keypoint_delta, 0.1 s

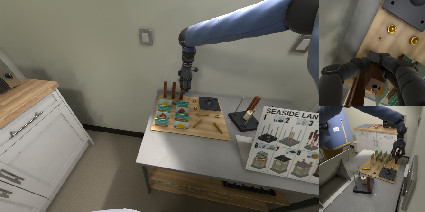R 168 516 732, 0 100 0, 25 0 -97, 5, tips 0 -17 175, 15 2 174, -15 19 178. Base. Camera 611, 0 68 74, 100 0 0

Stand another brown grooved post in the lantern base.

R500495500502499496499499504t500516493i500495498m500482493 B500500500
